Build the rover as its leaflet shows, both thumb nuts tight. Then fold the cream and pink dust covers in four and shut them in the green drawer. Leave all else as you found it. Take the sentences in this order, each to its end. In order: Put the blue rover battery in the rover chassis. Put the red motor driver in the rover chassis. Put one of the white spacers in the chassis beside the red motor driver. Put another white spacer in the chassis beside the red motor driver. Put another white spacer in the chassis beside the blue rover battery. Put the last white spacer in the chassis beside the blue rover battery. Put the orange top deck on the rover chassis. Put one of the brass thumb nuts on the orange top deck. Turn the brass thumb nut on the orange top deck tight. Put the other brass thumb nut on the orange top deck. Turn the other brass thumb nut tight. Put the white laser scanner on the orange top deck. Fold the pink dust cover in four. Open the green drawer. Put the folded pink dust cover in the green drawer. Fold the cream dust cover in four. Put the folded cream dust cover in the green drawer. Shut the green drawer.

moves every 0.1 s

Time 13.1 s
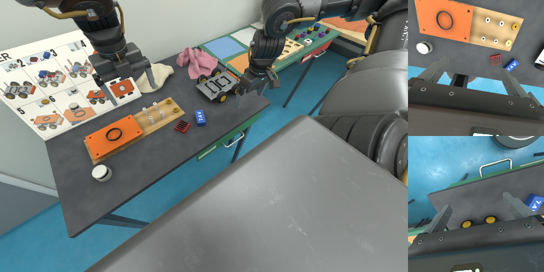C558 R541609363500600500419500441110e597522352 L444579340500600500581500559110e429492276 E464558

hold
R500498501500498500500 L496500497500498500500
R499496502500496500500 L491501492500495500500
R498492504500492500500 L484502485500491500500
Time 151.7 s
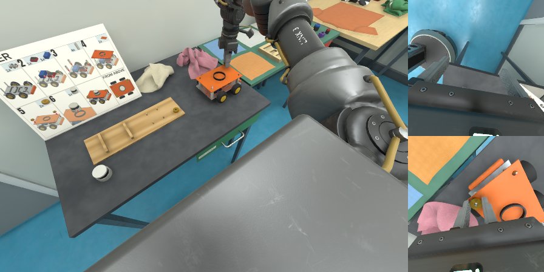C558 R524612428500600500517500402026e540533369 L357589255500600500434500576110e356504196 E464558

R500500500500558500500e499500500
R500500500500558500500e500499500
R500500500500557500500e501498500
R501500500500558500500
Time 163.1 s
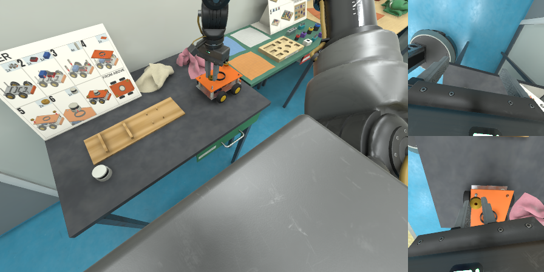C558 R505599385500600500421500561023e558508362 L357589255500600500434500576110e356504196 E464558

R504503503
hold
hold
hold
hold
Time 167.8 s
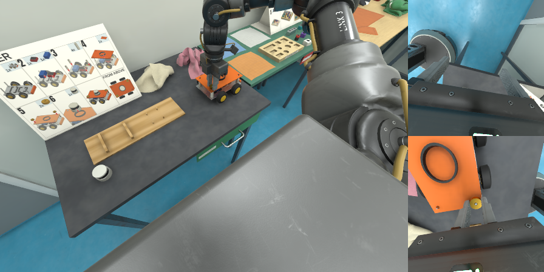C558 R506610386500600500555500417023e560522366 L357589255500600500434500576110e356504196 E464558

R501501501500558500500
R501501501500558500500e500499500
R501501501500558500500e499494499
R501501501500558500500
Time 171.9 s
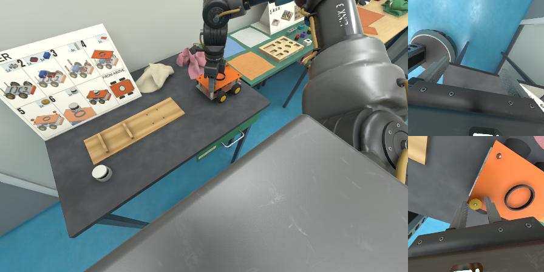C558 R506611386500600500525500597036e558518365 L357589255500600500434500576110e355504196 E464558

R500500500500444500500
R500499500500444500500e500499500
R500499500500444500500e502505501
R500500500499444500500
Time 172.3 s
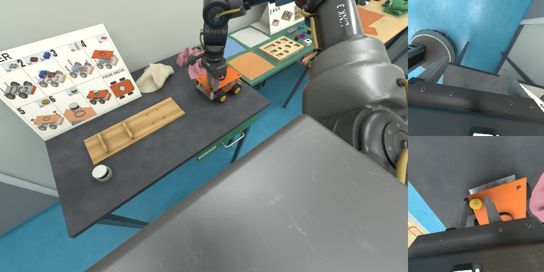C558 R506611386500600501439499579036e559518365 L357589255500600500434500576110e356504196 E464558

R500501500499444500500
R500500500500448500500
R500500499500467500500
R500499500500486500500
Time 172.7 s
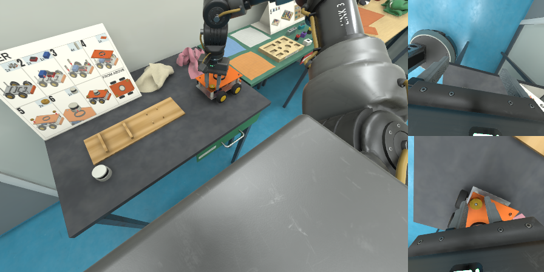C558 R506611386500600500403500524036e558517365 L357589255500600500434500576110e356504196 E464558

hold
R500500500500500500464
R500500500
hold
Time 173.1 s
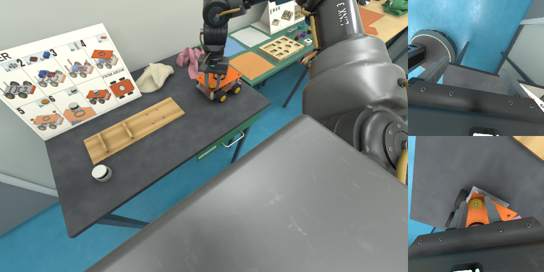C558 R506611386500600500402500521032e558517365 L357589255500600500434500576110e356504196 E464558

hold
hold
hold
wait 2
R500501500500508500500
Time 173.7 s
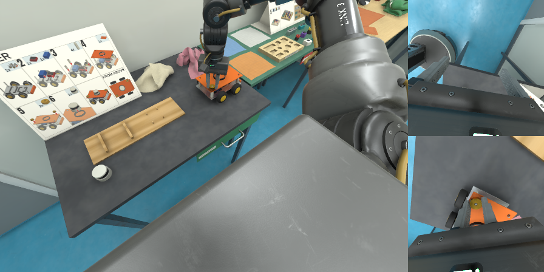C558 R506611386500600500402500522025e558517365 L357589255500600500434500576110e356504196 E464558

R500501500500518500500
R500501500500534500500
R500501500500548500500
R500501500500555500500e503504501
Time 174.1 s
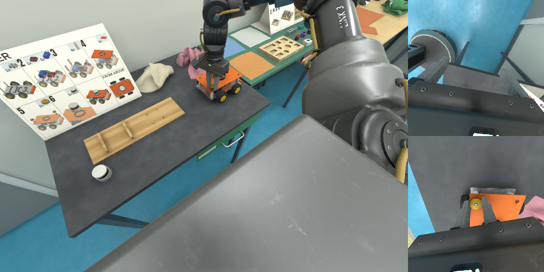C558 R506611386500600500428500569025e559519365 L357589255500600500434500576110e356504196 E464558

R500501500500555500500
R500501500500556500500
R500501500500556500500
R500501500500556500500
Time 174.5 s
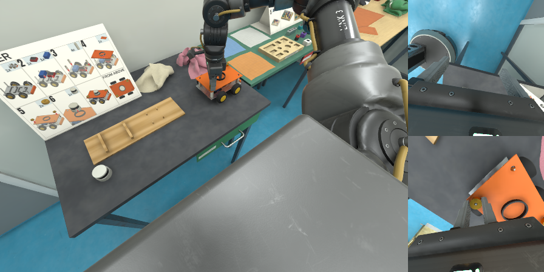C558 R506611386500600500499500600025e560521366 L357589255500600500434500576110e356504196 E464558

R500501500500556500500
R500501501500556500500e500504501
R500501501500556500500e497498500
R500501501500556500500e498495499
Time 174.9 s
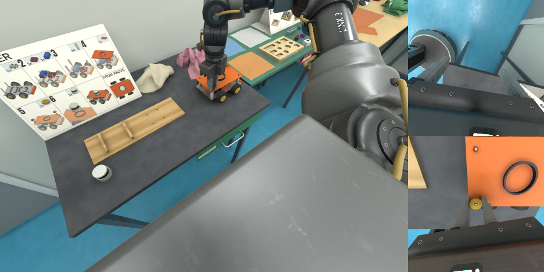C558 R506611386500600500571500570025e560523367 L357589255500600500434500576110e356504196 E464558

R500501501500556500500
R500501501500556500500e499500500
R500501501500556500500e498498500
R500501501500555500500
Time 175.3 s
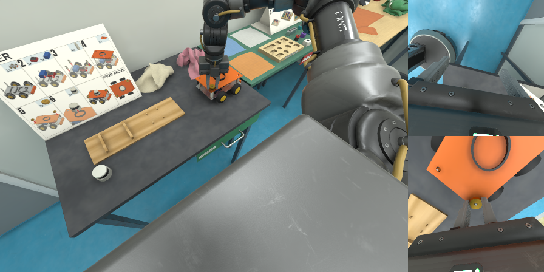C558 R506611386500600500600500507025e560522366 L357589255500600500434500576110e356504196 E464558

R500501501500556500500
R500501501500557500500e498500500
R501501501500557500500e498496499
R501501501500556500500
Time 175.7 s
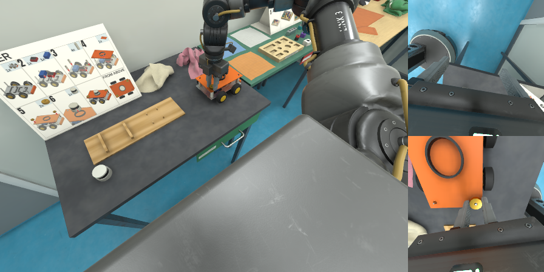C558 R505611386500600500568500426025e560522366 L357589255500600500434500576110e356504196 E464558

R501501501500556500500e499504501
R501501501500556500500e497498500
R501501501500556500500
R501501501500556500500
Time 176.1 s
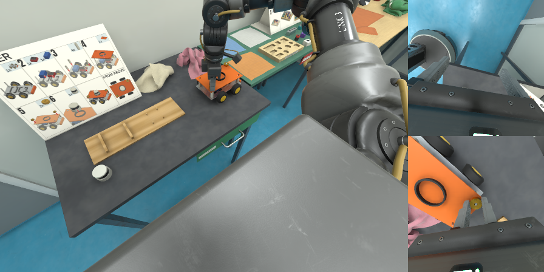C558 R505611386500600500495500400025e560523366 L357589255500600500434500576110e356504196 E464558

R501501501500557500500e499499500
R501501500500557500500e498495499
R501501500500556500500
R501501500500556500500
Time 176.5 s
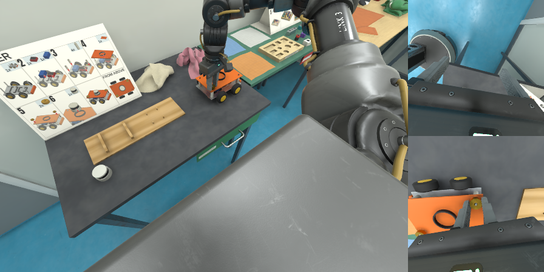C558 R506611386500600500424500435025e560523366 L357589255500600500434500576110e356504196 E464558

R501501500500552500500e500505501
R501501500500534500500
hold
hold
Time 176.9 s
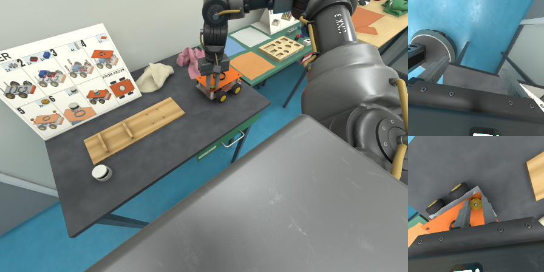C558 R506611386500600500405500470025e560524366 L357589255500600500434500576110e356504196 E464558

hold
R501501500500500500511
hold
hold
hold
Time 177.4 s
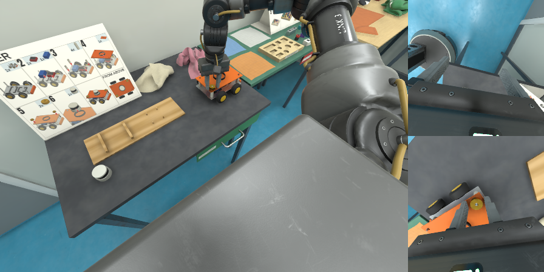C558 R506611386500600500405500470036e560524366 L357589255500600500434500576110e356504196 E464558

R499499500500496500500
R499499500500488500500
R500499500500474500500
R500499500500459500500
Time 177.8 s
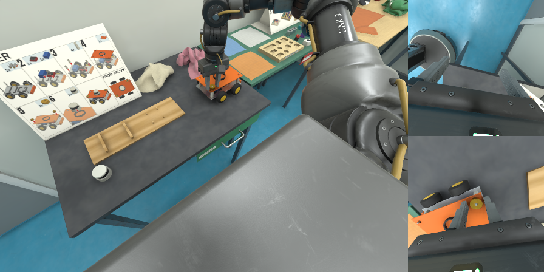C558 R506611386500600500412500453036e560524366 L357589255500600500434500576110e356504196 E464558

R500499500500449500500e496493499
R500500499500445500500
R500500499500444500500
R500500500500444500500e497491498
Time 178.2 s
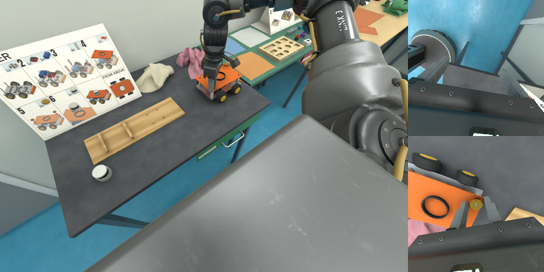C558 R506611386500600500478500403036e560522366 L357589255500600500434500576110e356504196 E464558

R500499500500444500500
R500499500500444500500
R500500500500444500500
R500500500500443500500
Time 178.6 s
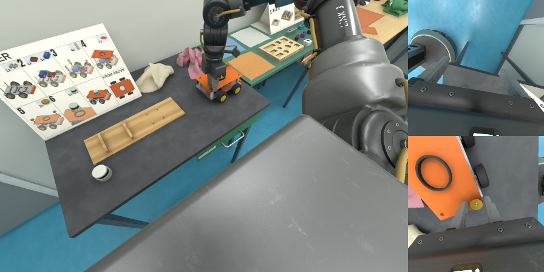C558 R506611386500600500555500417036e559519365 L357589255500600500434500576110e356504196 E464558

R500500500500444500500
R500500500500445500500
R500500500500445500500e502501500
R500500500501444500500e502505501
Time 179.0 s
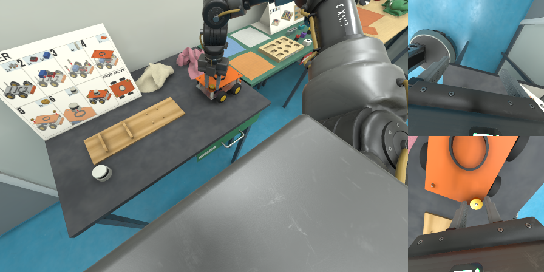C558 R506611386500600500598500481036e558517365 L357589255500600500434500576110e356504196 E464558

R501500500500444500500
R501500500500444500500
R500500500500444500500e501500500
R500500499500444500500
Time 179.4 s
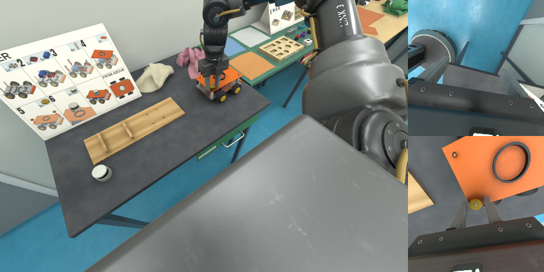C558 R506611386500600500581500558036e558518365 L357589255500600500434500576110e356504196 E464558

R500500500500444500500
R500500500500444500500e500500500
R500499500500444500500
R500500500500444500500
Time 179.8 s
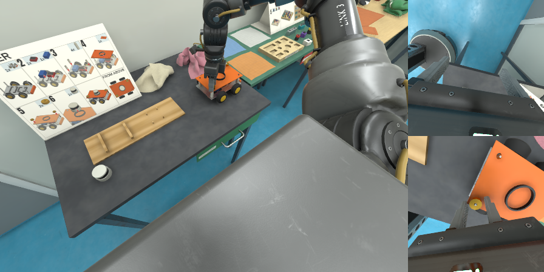C558 R506611386500600500515500599036e558518365 L357589255500600500434500576110e356504196 E464558

R500500500500444500500e501500500
R500500500500444500500e503504501
R500500500500444500500
R500500500500444500500
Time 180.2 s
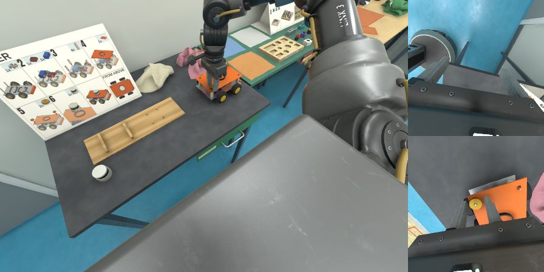C558 R506611386500600500439499580036e558518365 L357589255500600500434500576110e355504196 E464558

R500500499500444500500
R500499499500444500500
R500499500500457500500
R500500501500478500500
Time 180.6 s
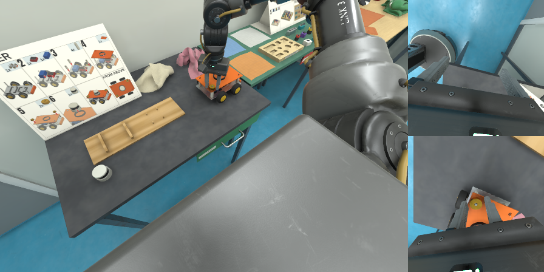C558 R506611386500600500403499524036e558516365 L357589255500600500434500576110e356504196 E464558

hold
hold
R500500500500500499464
hold
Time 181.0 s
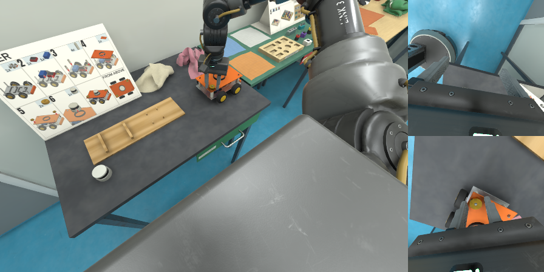C558 R505611386500600500402500521036e557516365 L357589255500600500434500576110e356504196 E464558

hold
hold
hold
hold
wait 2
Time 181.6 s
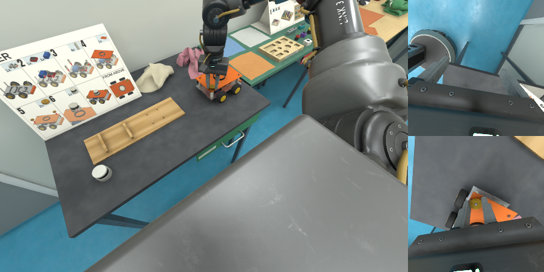C558 R506611386501600500402500521025e557516365 L357589255500600500434500576110e356504196 E464558

R500500500500508501500
R500501500500518501500
R500501500500534500500
R500501500500547500500e502504501
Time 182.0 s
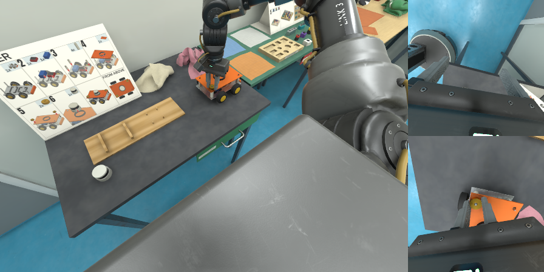C558 R506611386500600500411500545025e557517365 L357589255500600500434500576110e355504196 E464558

R500501500500555500500
R500501500500557500500
R500501500500556500500
R500501500500556500500
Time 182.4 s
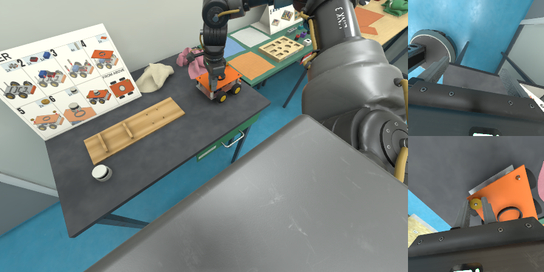C558 R506611386500600500479500598025e559520366 L357589255500600500434500576110e356504196 E464558

R500501500501557500500e503505501
R500501500501556500500
R499501501501556500500
R499501501501557500500
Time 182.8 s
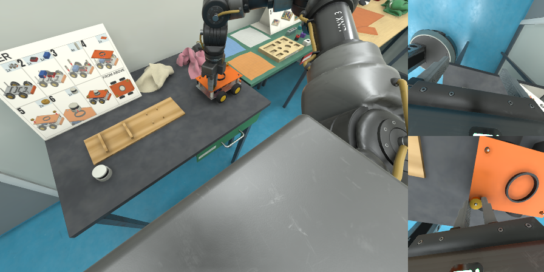C558 R506611386500600500556500583025e559522366 L357589255500600500434500576110e355504196 E464558

R500501501501556500500e501504501
R500501501501556500500e500496499
R500501501501556500500
R500501501500556500500
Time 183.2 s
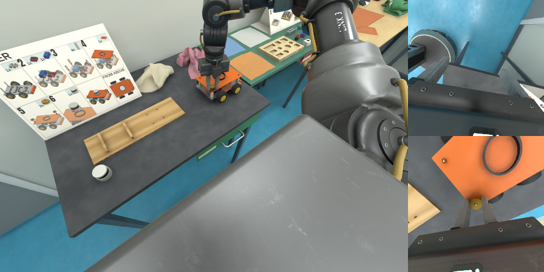C558 R506611386500600500598500518025e560523366 L357589255500600500434500576110e356504196 E464558

R500501501500557500500e499499500
R500501501500557500500e498494499
R500501501501556500500
R501501501500556500500
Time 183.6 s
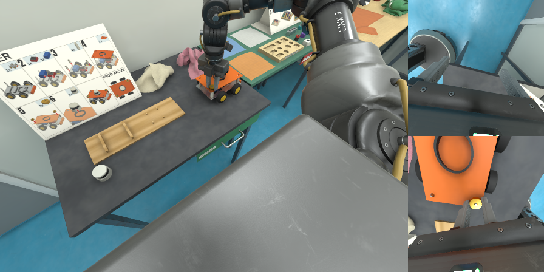C558 R506611386500600500581500441025e560523366 L357589255500600500434500576110e356504196 E464558

R501501501500556500500e500500500
R501500501500556500500
R501500501500556499500e499499500
R501500501500556499500
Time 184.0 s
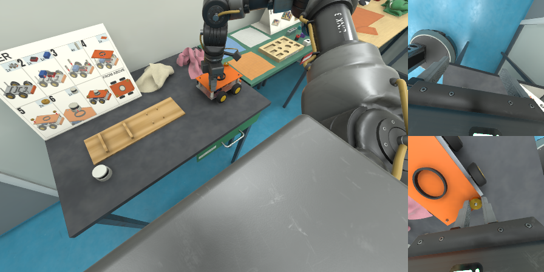C558 R505611386500600500515500401025e560523366 L357589255500600500434500576110e356504196 E464558

R501500501500557500500e499495499
R501500501500557500500
R501500500500556500500
R501500500500556500500e500500500
